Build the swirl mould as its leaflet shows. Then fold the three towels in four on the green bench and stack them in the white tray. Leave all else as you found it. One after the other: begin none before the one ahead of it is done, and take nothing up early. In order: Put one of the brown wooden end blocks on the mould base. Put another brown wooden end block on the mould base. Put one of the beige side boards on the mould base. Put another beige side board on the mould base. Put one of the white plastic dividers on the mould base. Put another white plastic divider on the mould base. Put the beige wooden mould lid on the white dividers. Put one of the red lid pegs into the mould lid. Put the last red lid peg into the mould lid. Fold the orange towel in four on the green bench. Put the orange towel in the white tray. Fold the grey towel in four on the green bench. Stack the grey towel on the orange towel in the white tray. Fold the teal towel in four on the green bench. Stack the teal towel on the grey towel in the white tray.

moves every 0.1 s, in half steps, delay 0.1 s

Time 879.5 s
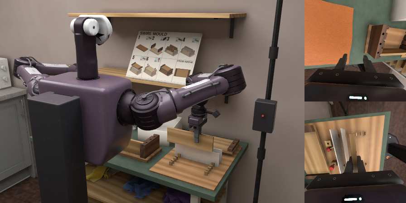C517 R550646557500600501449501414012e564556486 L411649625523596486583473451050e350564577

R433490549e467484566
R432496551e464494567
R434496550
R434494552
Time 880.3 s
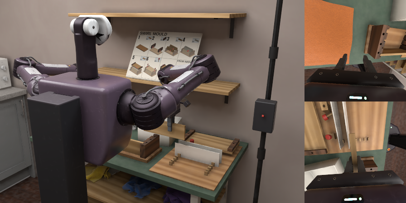C517 R521643579500600500449500414012e547552514 L411649625523596486583473451050e349564577

R434496550e429494556
R434496550e422492553
R433498549e421502551
R433500549
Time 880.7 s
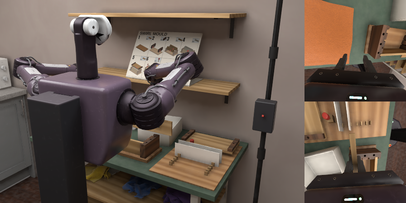C517 R504643592500600499449499414012e532551525 L411649625523596486583473451050e349564577

R434502545
R441510540
R451518531
R464518522
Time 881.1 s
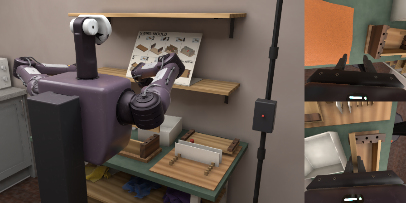C517 R491643602500600500449500414012e516555534 L411649625523596486583473451050e350564577

R475512511
R488506501
hold
hold
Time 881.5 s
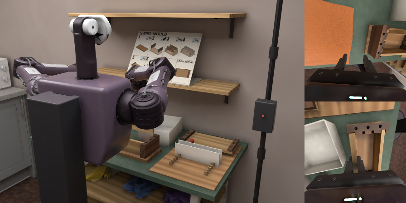C517 R483647607500600500449500414012e508559537 L411649625523596486583473451050e350564577

R502498496
hold
hold
R502502496
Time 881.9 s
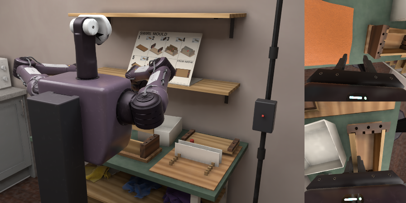C517 R484647607500600500449500414012e508559537 L411649625523596486583473451050e350564577

R502506496
R502510495
R501510494
R500508496
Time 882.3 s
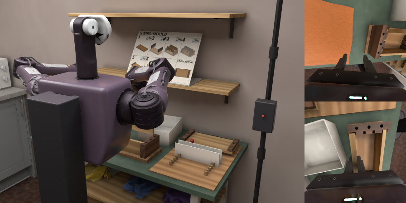C517 R484649607500600500449500414012e508560538 L411649625523596486583473451050e350564577

R502508496
R502508496
R500508496
R501510494
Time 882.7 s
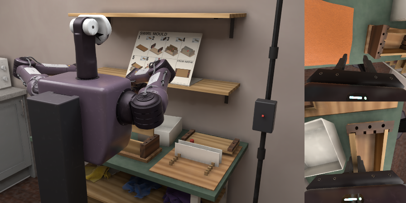C517 R484651607500600500449500414012e508561538 L411649625523596486583473451050e350564577

R502510495
R502510496
R500508496
R500508496
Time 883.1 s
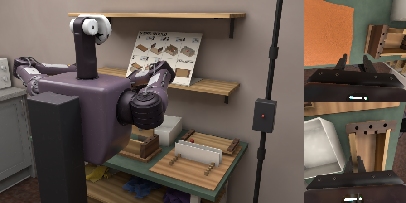C517 R484654607500600500449500414012e508563538 L411649625523596486583473451050e349564577

R502508496
R502508496
R501510494
R501510494
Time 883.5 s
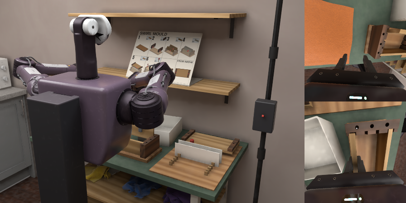C517 R484656607500600500449500414012e508564539 L411649625523596486583473451050e349564577

R502508496
R502508496
R500508496
R500508496
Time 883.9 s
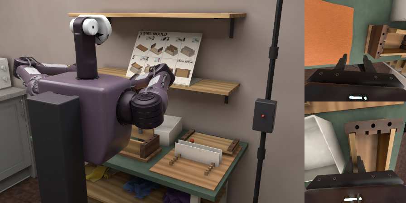C517 R484659607500600500449500414012e508566539 L411649625523596486583473451050e349564577

R500508496
R502510495
R502510495
R502508496
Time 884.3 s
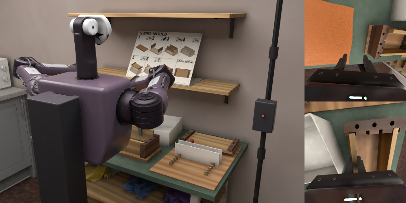C517 R484661607500600500449500414012e508567539 L411649625523596486583473451050e349564577

R500508496
R500508496
R500508496
R502508496
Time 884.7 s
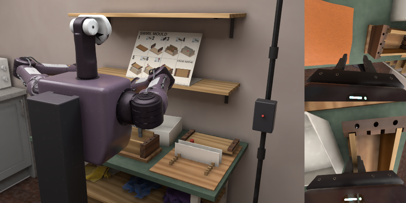C517 R484664607500600500449500414012e508569539 L411649625523596486583473451050e349564577

R502510495
R502510495
R502508496
R502508496
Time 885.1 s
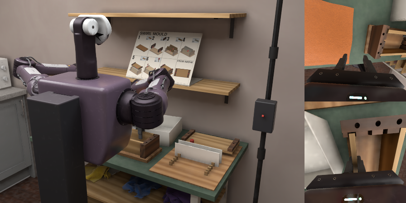C517 R484667607500600500449500414012e508571540 L411649625523596486583473451050e349564577

R500508496
R500506496
hold
hold
